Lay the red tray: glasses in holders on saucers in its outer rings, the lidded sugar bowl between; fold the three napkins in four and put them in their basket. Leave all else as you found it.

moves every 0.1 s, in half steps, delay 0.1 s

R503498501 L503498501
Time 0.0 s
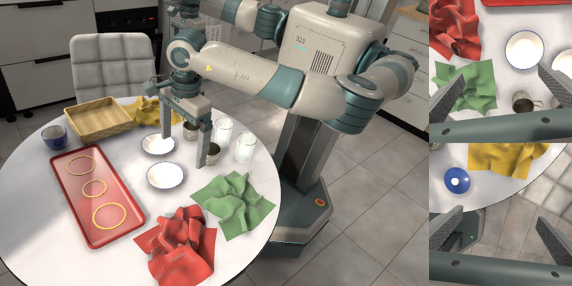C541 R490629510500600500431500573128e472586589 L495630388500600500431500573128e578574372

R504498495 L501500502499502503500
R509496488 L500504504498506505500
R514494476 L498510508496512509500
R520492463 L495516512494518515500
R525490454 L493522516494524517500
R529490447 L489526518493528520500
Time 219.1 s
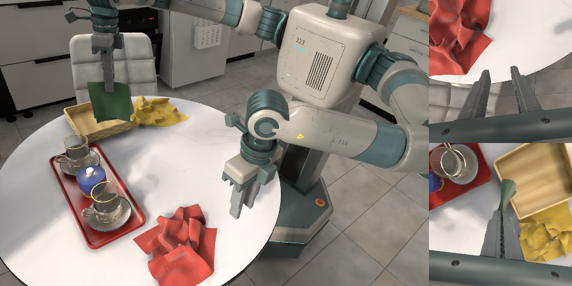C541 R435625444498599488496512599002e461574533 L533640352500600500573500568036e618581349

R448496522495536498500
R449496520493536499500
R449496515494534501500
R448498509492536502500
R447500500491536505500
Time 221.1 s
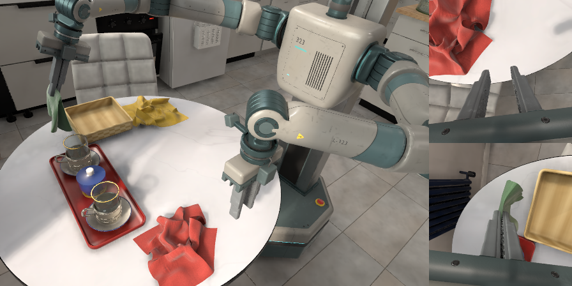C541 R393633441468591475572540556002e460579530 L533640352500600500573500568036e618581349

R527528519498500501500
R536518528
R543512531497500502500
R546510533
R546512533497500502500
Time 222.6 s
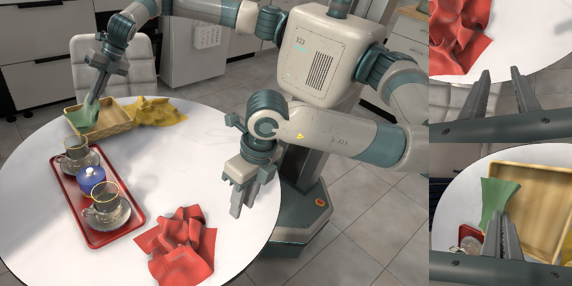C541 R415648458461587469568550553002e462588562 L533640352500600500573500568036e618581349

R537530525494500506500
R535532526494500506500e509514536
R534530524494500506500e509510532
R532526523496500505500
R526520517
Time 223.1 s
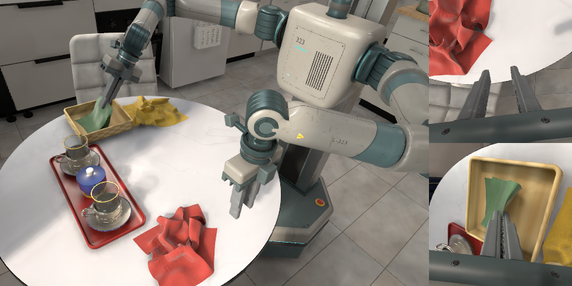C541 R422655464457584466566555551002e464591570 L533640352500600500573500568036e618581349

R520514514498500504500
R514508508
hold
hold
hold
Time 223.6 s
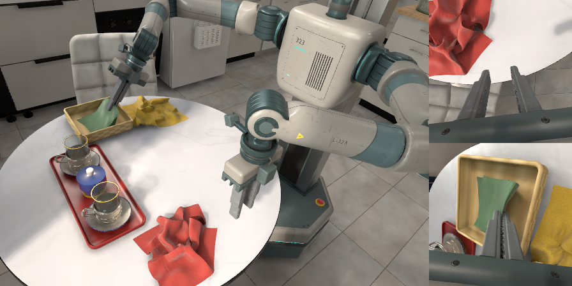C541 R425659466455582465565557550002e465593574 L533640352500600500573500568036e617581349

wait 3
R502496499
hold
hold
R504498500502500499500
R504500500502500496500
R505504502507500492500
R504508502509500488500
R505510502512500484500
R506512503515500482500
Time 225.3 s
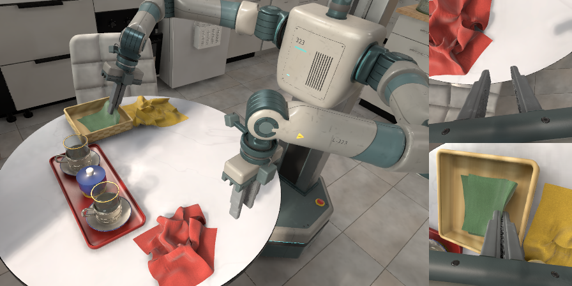C541 R427663467471593478573536557002e463591565 L533640352500600500573500568036e617581349

R504508502511500487500
R503504501508500491500
hold
hold
hold
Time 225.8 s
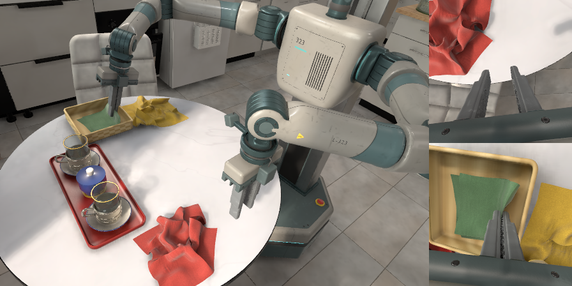C541 R427665467481597485576524560002e461591560 L533640352500600500573500568036e618581349

R503498501
hold
hold
hold
R503498501500500500511
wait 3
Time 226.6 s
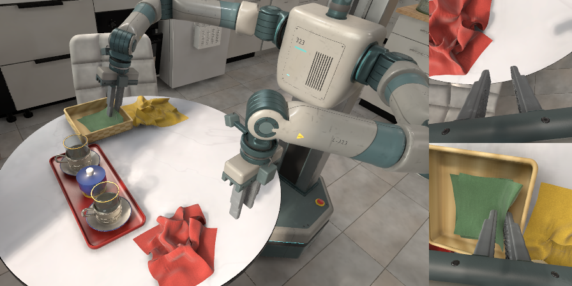C541 R427665467481597485576524560013e461591559 L533640352500600500573500568036e618581349

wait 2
R503492501
R504486502
R507478505
R509472508498500501500
R512468509
R513464511
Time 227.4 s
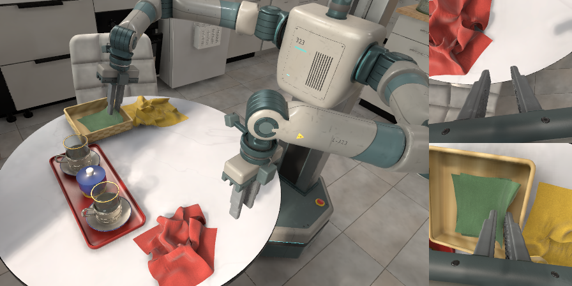C541 R428662468481597485576524560013e461590561 L533640352500600500573500568036e618581349

R515462510499500498500
R515462510501502497500
R515462510502502496500
R513460507504500495500e499476489
R511460507506500494500e499476489
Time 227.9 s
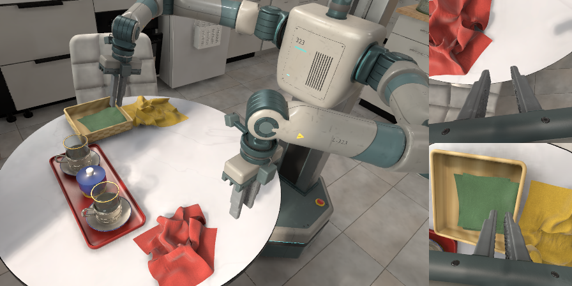C541 R430655470482597485577524559013e462588563 L533640352500600500573500568036e618581349

R510458506505500493500
R510460506505500493500
R510460506506500494500
R510462506504500495500
R508464507504500495500
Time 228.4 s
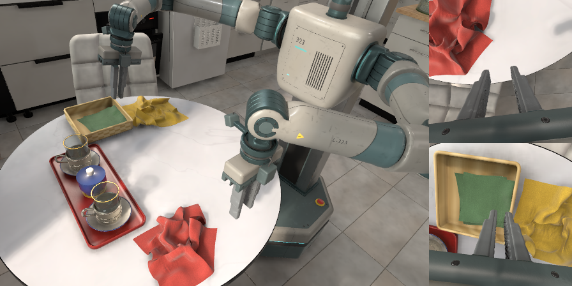C541 R432647471486598489578518560013e462583562 L533640352500600500573500568036e617581349

R507470505
R506478503502500496500
R505486502
hold
hold
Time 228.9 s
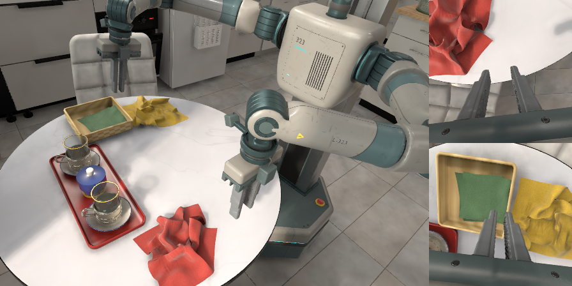C541 R433642472489599491578515561013e462581561 L533640352500600500573500568036e618581349

R503496501
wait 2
R510498490502500499503 L500502500500496500500
R520496475503500498506 L496504500500490500500
R534496455504502495500 L490510499500484500500
R544496440504502495505 L486514499500478500500
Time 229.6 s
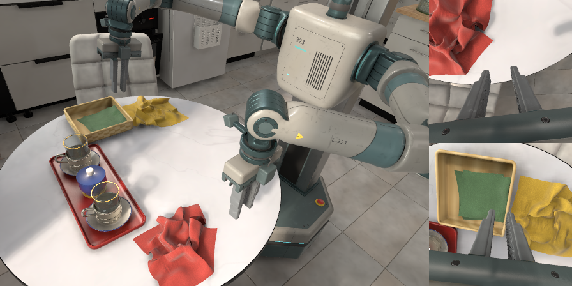C541 R434642471490599491578513561019e462581559 L532640352500600500571500570036e617581349

R554494426505502493500 L483518498500474500500
R561494417505504493505 L481520499500470500500
R565494412507504492500e494488396 L479520500501468502500
R567494411507504492506e498484395 L478520498501468502500
R568494409507502492500 L478520498500468500500
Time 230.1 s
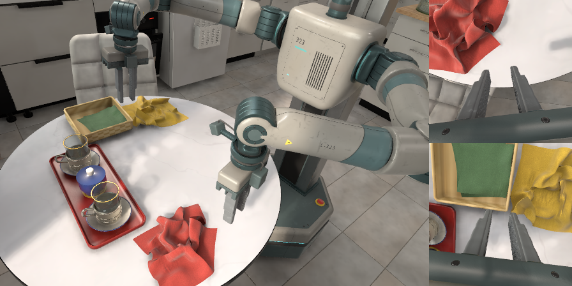C541 R445641456494600496580507559029e460579543 L528644352500600500557500582036e613583350

R566494410505504493500 L478522498498468501500
R566500410503504494500 L478522501498466501500
R563506409502506496500 L479522500498466501500
R561510408501506497500 L478520501500466500500
R560512406500508500500 L477520499500468500500
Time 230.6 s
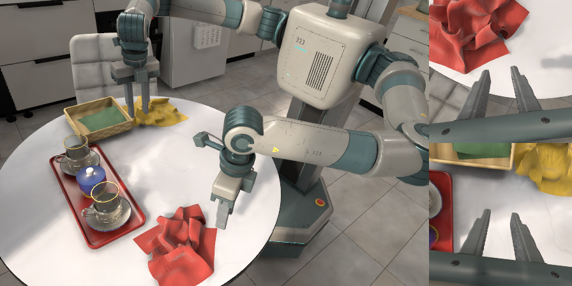C541 R459641437500600500582500557035e461577522 L523649351500600500536500593036e609586352

R557514406500508500500 L478524498501470502500
R557516406500508500500 L481530499501472502500
R557516406500508500500 L486540499500476500500e478522510
R558516407498508501500 L488552500500482500500e482524508
R554514412498508501500 L494560501
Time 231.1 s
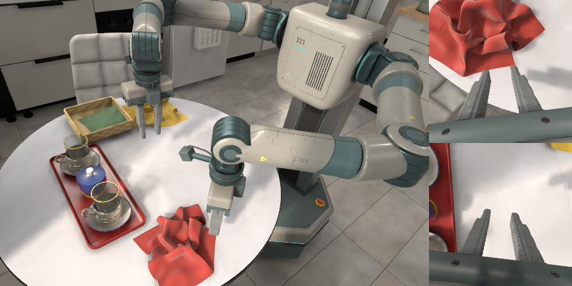C541 R471644417500600501585499552035e466578502 L519655351500600500515500599036e604589354

R550514421498508501500e538506417 L498566501498494501500
R540510436 L499558503
R530508451498504501500 L501544502
R518504471 L501526502
hold
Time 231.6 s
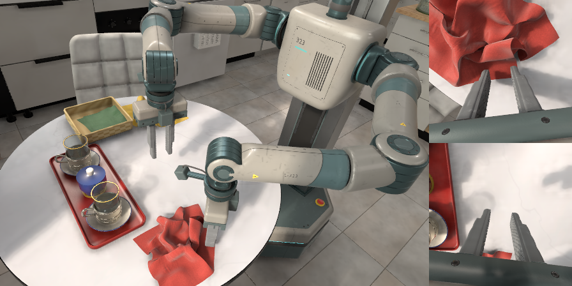C541 R480647401500600501588500548035e474579486 L518668351500600500509500600036e603595354

hold
hold
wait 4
R500498504
hold
hold
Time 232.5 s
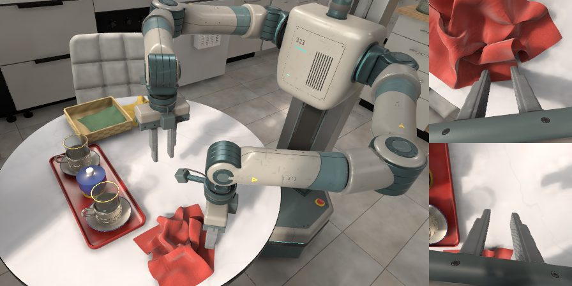C541 R481648399500600500588500548035e474579485 L518670351500600500510500600036e603596354

R501498502
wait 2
L501500502
L502502503
L502504503
L501506502
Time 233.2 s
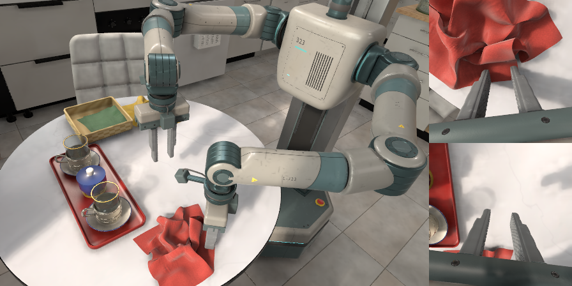C541 R481648400500600500588500548035e474579485 L518670351500600500510500600036e603596354

L501506502500500500490
L501506502500500500490
hold
L501506502500500500497
hold
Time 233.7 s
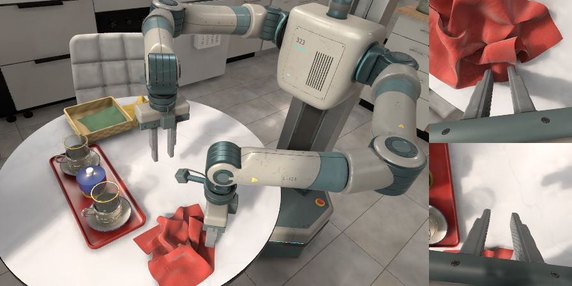C541 R481648400500600500588500548035e474579485 L518670351500600500510500600026e603597354

L501504502
L501504502500500500490
hold
L503504501500500500497
hold
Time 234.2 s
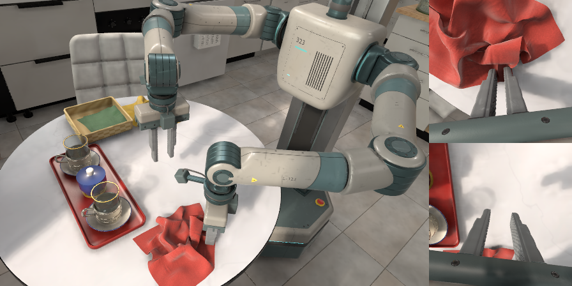C541 R481648400500600500588500548035e474580485 L518670351500600500510500600010e603597355

hold
hold
L501506502500500500495
L501506502500500500495
hold
hold
L503504501
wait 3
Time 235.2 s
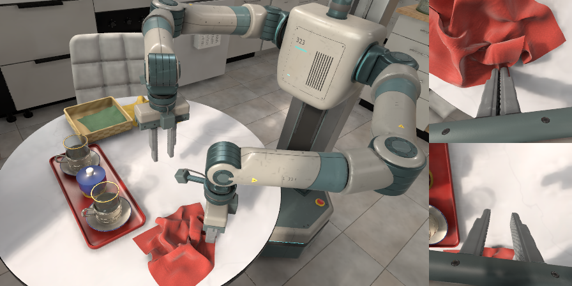C541 R481648400500600500588500548035e474580485 L518670351500600500510500600002e603597354

L501506502
hold
hold
L503504501
hold
hold
L501506502
hold
hold
L503504501
hold
hold
L501506502
hold
hold
L503504501
hold
hold
L501506502
hold
hold
L503504501
hold
hold
L501506502
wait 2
L503504501
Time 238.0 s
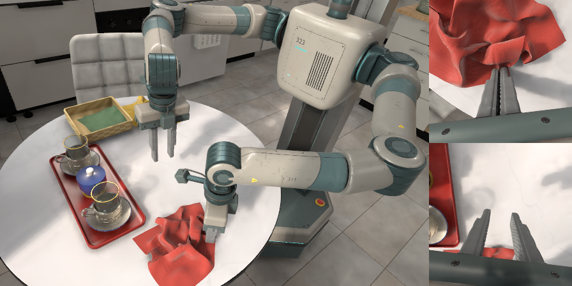C541 R481648400500600500588500548035e474579485 L518670351500600500510500600002e603597354

hold
hold
L501506502
hold
hold
L503504501
hold
hold
L501506502
hold
hold
L503504501
hold
hold
L501506502
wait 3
R506500494 L506500499500504500500
R513502486 L511492496500510500500
R521506472 L518482492500516500500
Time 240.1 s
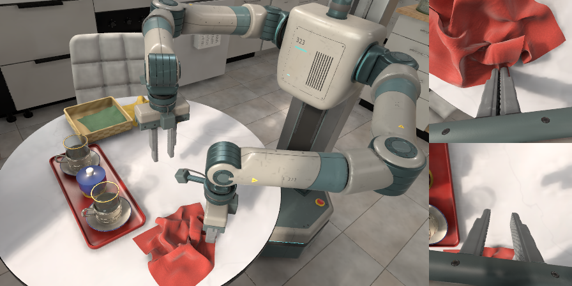C541 R482648399500600500588500548035e475580484 L518670351500600500511500599002e603597354

R528506464 L524472486500522500500
R534508455 L528468484500528500500
R539508451 L531470482500532500500
R541510447 L532478484500534500500
R541512447 L533484481500532500500
